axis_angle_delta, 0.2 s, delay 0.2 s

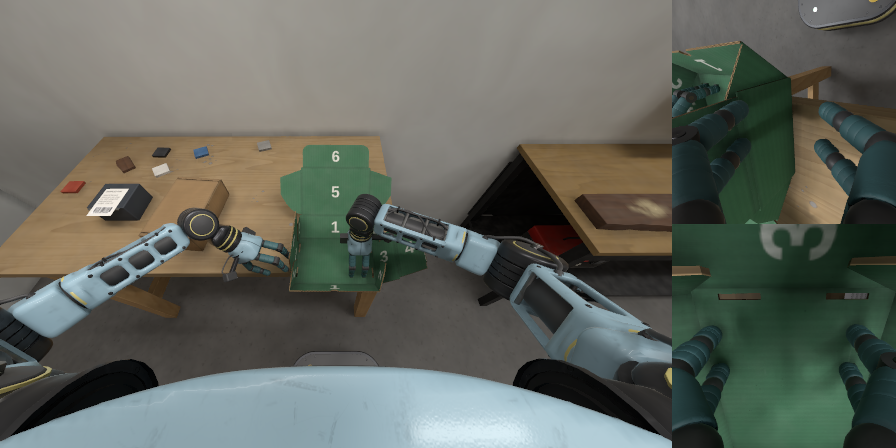R 425 -64 865, 0 0 -100, -100 0 0, 100, tips 19 -58 131, 19 58 131, -19 58 131, -19 -58 131. L 373 164 922, -6 -58 -81, 9 81 -59, 56, tips 18 36 131, 19 -36 131, -19 -38 131, -19 36 131. Base. Head 0 56. Camera 120 1 1495, 56 0 -83, 0 -100 0

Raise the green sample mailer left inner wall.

right position: -0.1 -0.2 -1.2; rotation: -0.15 -0.16 -0.98 0.4; gripper: 9.9; thumb: -0.1 0.1 0.1; index: 0.0 -0.1 0.0; middle: 0.0 -0.7 0.2; ring: 0.0 0.2 0.1
left position: 0.5 0.9 0.4; rotation: 0.91 -0.05 0.41 2.2; gripper: 5.6; index: 0.0 0.0 0.0; middle: 0.0 0.1 0.1
base: 0.0 0.0 0.0
head: -0.1 -0.2
